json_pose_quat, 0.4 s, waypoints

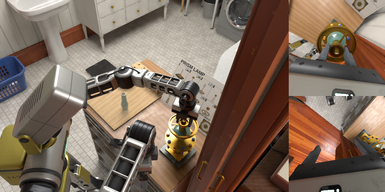R 389 -109 398, 0 0 -100, 0 100 0, 110. L 584 150 273, 2 1 -100, 88 -48 1, 44. Base. Camera 378 -453 1151, 3 66 -75, 100 -5 0
{"right": {"position": [0.389, -0.109, 0.398], "rotation": [0.000, -0.001, -1.000, 0.000], "gripper": 0.110}, "left": {"position": [0.584, 0.150, 0.273], "rotation": [0.000, 0.861, 0.508, 0.010], "gripper": 0.044}, "base": [0.000, 0.000, 0.000]}

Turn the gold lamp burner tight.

{"right": {"position": [0.389, -0.110, 0.399]}, "left": {"rotation": [0.005, 0.999, 0.039, 0.009], "gripper": 0.032}, "base": [0.000, 0.000, -0.001]}
